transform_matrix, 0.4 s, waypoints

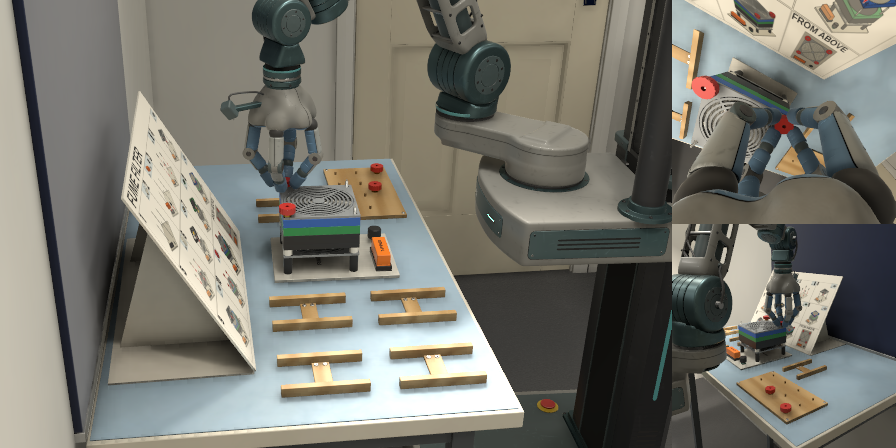R 525 74 128, 0 0 -100, -25 -97 0, 18, tips 0 -18 158, 19 0 157, 0 19 158, -19 0 157. Base. Camera 565 1417 696, -8 -90 -44, -100 9 1
matrix: 0.969 -0.247 -0.001 0.525 -0.247 -0.969 0.000 0.074 -0.001 0.000 -1.000 0.128; gripper: 0.018; thumb: 0.000 -0.018 0.158; index: 0.019 0.000 0.157; middle: 0.000 0.019 0.158; ring: -0.019 0.000 0.157
base: 0.000 0.000 0.000

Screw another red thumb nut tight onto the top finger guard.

matrix: 0.641 -0.767 -0.001 0.525 -0.767 -0.641 0.002 0.074 -0.002 -0.001 -1.000 0.129; gripper: 0.004; thumb: 0.000 -0.019 0.158; index: 0.020 0.000 0.157; middle: 0.000 0.020 0.158; ring: -0.020 0.000 0.157
